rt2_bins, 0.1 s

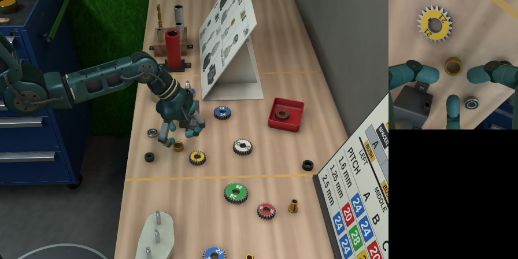R 504 -57 46, 0 1 -100, -88 47 0, 39, tips 0 -28 136, 24 14 136, -24 14 137. Base. Camera 182 -833 858, 32 66 -68, 89 -46 -3

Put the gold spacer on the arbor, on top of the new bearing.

0 128 128 125 128 128 128 187 128 128 128 128 128 128 128 128 128 128 128 128
